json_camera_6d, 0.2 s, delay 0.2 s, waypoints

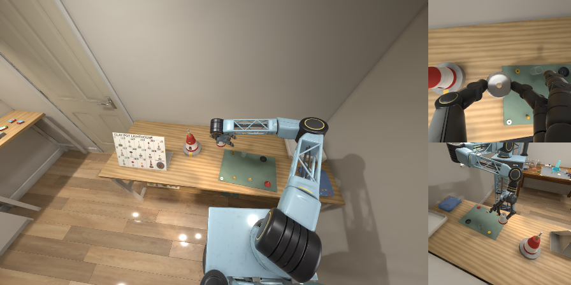R 54 -28 1078, 13 21 97, 96 22 -18, 45, tips 0 -36 176, 30 98 175, 0 32 178, -30 95 177. Camera 1090, 0 -63 -78
{"arm": {"position": [0.054, -0.028, 1.078], "rotation": [0.250, -0.953, 0.173, 0.959, 0.220, -0.177], "gripper": 0.045, "thumb": [0.000, -0.036, 0.176], "index": [0.030, 0.098, 0.175], "middle": [0.000, 0.032, 0.178], "ring": [-0.030, 0.095, 0.177]}}

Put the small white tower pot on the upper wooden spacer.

{"arm": {"position": [0.009, -0.056, 1.069], "rotation": [0.417, -0.900, 0.127, 0.880, 0.365, -0.305], "gripper": 0.030, "thumb": [0.000, -0.021, 0.172], "index": [0.030, 0.098, 0.176], "middle": [0.000, 0.008, 0.170], "ring": [-0.030, 0.095, 0.177]}}
